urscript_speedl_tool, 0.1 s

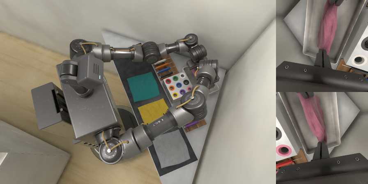R 365 1076 439, 19 98 7, 91 -20 36, 2. L 315 1078 563, 19 98 7, -91 20 -36, 2. Base. Camera 1969, -5 93 35, 100 6 0

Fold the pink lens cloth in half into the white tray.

speedl(in_tool([0.000, 0.041, -0.050, -0.20, -0.03, 0.00]), a=5) # right
rq_move(244) # right
speedl(in_tool([-0.002, -0.035, -0.048, 0.21, 0.01, 0.00]), a=5) # left
rq_move(245) # left
set_base([0.000, 0.000, 0.00])
